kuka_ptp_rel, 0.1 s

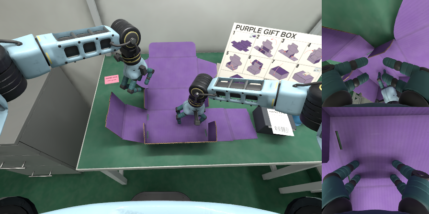R joints 72 33 -103 89 -104 66 149, 463 -126 17, 0 4 -100, -1 100 4, 69, tips 19 -42 129, 19 43 129, -19 43 129, -19 -43 129. L joints 88 24 -99 77 -85 78 16, 528 84 158, -3 -8 -100, 81 -59 2, 25, tips 19 21 109, 19 -21 109, -19 -21 109, -19 21 109. Torso joints 753. Base. Head 0 57. Camera 121 0 640, 54 0 -84, 0 -100 0

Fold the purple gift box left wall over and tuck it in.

R: GRIP(68.0)
L: PTP_REL {A1 -0.19, A2 -0.79, A3 -0.46, A4 -0.43, A5 -1.61, A6 -0.91, A7 -6.71}
L: GRIP(25.1)
